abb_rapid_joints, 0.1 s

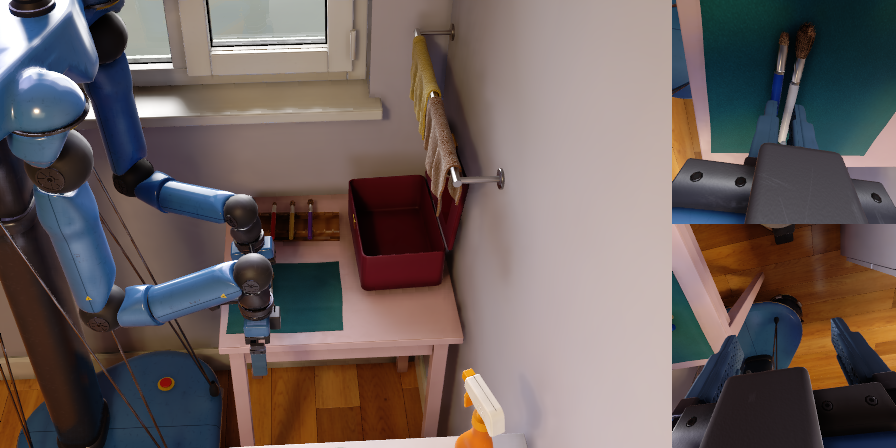R joints 4 -4 119 0 -115 -4, 394 -239 121, 0 0 -100, 0 -100 0, 94. L joints -35 -3 106 -5 -96 124, 389 23 56, 15 0 -99, 99 0 15, 15. Torso joints 672. Base. Camera 495 -1392 1468, 4 75 -66, 100 -5 0
T_ROB_R: MoveAbsJ [4.3,-4.1,119.5,-0.1,-115.1,-4.4], vmax, fine, tool0;
T_ROB_R: g_MoveTo 94.0;
T_ROB_L: MoveAbsJ [-34.8,-3.1,105.9,-4.8,-95.6,123.9], vmax, fine, tool0;
T_ROB_L: g_MoveTo 15.4;
Set_torso [671.8];
Set_base [0.0,0.0,0.0];

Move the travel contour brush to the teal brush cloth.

T_ROB_R: MoveAbsJ [4.2,-4.1,119.5,-0.1,-115.2,-4.3], vmax, fine, tool0;
T_ROB_L: MoveAbsJ [-29.8,-3.2,109.0,-4.1,-98.0,117.9], vmax, fine, tool0;
T_ROB_L: g_MoveTo 25.4;
Set_base [0.1,0.0,0.0];
